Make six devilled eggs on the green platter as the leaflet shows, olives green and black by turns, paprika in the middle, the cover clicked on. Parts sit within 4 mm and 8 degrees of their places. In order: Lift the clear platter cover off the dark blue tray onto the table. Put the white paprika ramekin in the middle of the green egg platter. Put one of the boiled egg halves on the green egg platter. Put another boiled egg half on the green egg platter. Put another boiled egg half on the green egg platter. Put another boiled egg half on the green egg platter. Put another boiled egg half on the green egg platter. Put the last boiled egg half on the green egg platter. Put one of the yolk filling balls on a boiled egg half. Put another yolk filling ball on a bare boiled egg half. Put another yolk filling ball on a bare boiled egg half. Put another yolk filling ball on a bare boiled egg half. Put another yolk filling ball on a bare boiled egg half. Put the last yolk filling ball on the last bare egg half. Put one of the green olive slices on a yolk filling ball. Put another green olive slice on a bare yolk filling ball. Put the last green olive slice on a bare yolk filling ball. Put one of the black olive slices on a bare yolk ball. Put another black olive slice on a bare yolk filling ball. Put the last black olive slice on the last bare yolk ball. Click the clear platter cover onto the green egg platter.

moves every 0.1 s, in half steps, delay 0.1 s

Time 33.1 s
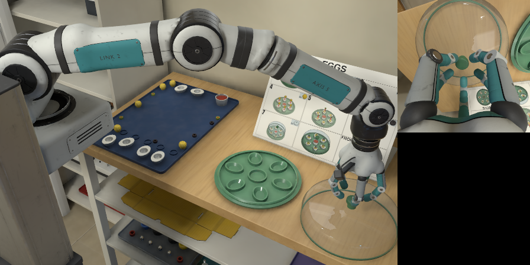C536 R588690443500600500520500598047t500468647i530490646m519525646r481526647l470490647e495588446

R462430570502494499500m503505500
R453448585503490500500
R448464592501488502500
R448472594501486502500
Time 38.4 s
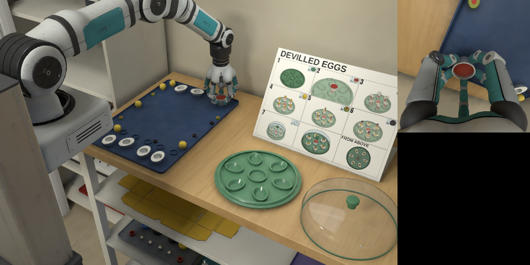C536 R514710592501600507445494583042t500471648i528491647m517524647r483524648l472491647e461592520

Rt500510496i490503495m494492495r508489494l511503494
Rt500511495i487504494m492489494r509487493l513504494
Ri488504495r508488494
Rt500510496m493490495
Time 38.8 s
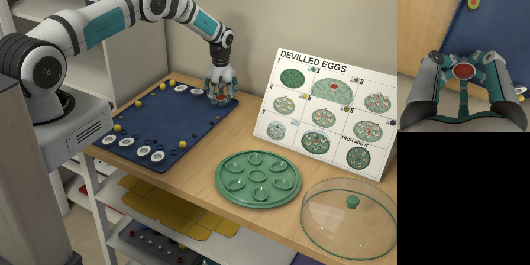C536 R514710592501600507445494583040t500472647i527491646m517523646r484523647l473492646e461592520

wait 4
R502498496
hold
hold
hold
R500480497
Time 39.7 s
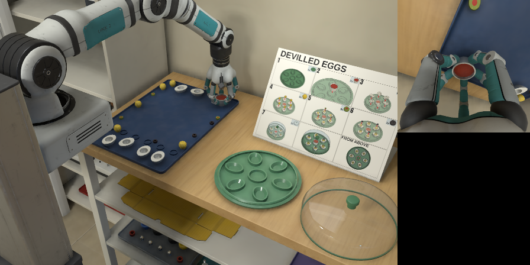C536 R515711592501600507445494583040t500472647i527491646m517523646r484523647l473492646e462592520

R502462490
R508454460500502500500
R514460426500504500500
R518470405500508500500
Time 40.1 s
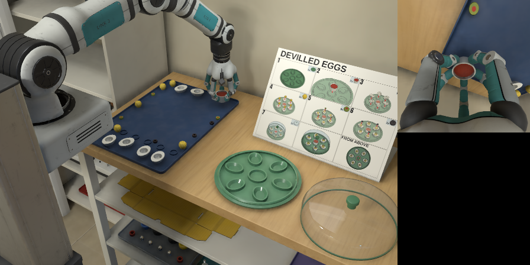C536 R515705589501600507445494584040t500473647i527491646m517523646r484523647l473492646e462584518

R520482395498514501500
R522490394498516501500
R522496394500518500500
R520498393500518500500
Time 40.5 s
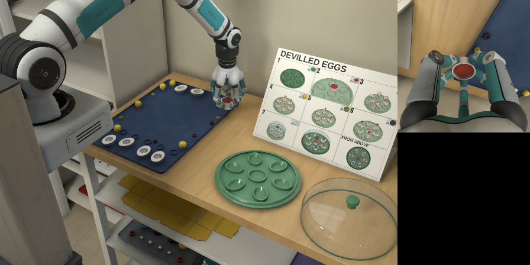C536 R520700567501600507453494588040t500473647i527491646m517523646r484523647l473492646e466569509

R520498393498518501500
R520498395498518501500
R520498395497516500500
R520498393499516498500
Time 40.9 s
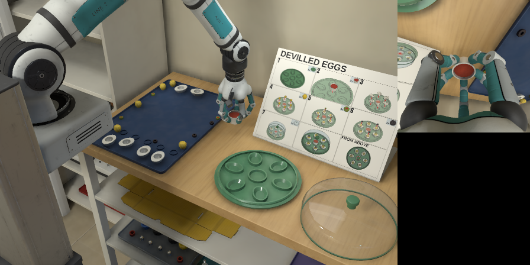C536 R524700544502600507466494594040t500473647i527491646m517523646r484523647l473492646e470560499

R520498393500518500500
R522498394500518500500
R520498395500518500500
R520500395498518501500
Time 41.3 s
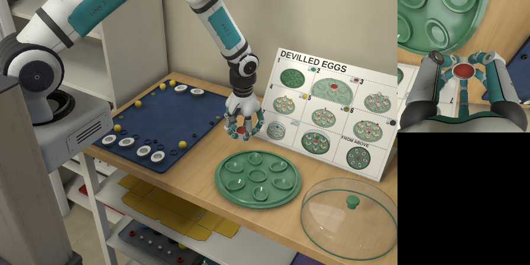C536 R529700521503600507478494597040t500473647i527491646m517523646r484523647l473492646e474555487

R519502394497516500500r507488495l511503496
R520504395499514498500
R518510402500512500500
R515518423
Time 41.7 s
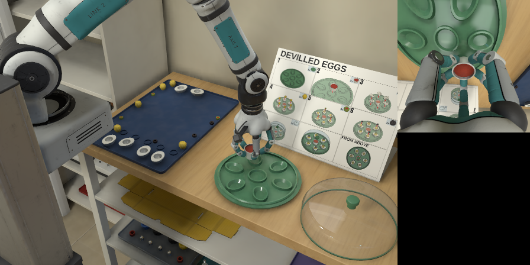C536 R533701498504600506491494599040t500472647i527491646m517523646r483523647l473491646e478553475

R508524450
R502514475499502498500
hold
hold
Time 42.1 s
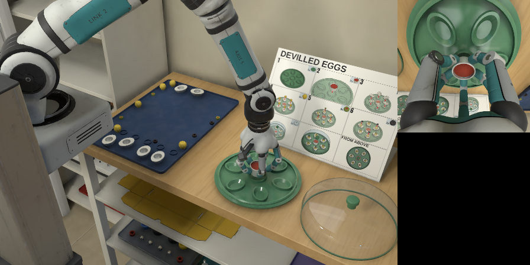C536 R535706486504600506494494600040t500472647i527491646m517523646r483523647l473491646e482556469

R497498500
hold
hold
R498498501
R497498503
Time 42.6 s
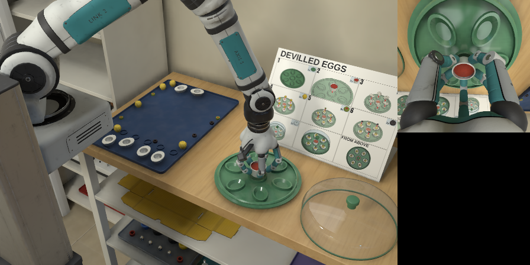C536 R535705486504600506494495600040t500472647i527491646m517523646r483523647l473491646e482556469

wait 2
Rm493489495l512503495
hold
R499506498
R497520500i488505494
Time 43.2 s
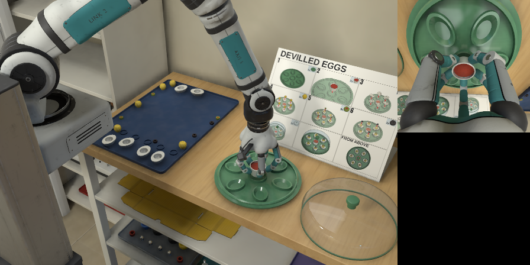C536 R535706486504600506494495600040t500472647i527491646m516523646r483523647l473491646e482556469

R497522500t500505499i494502498m497495498r504494498l506502498
Rt500501500i500500501m500499500r501500500l501500500
Rt500499500i501500500m500501500r500501500l499500500
hold
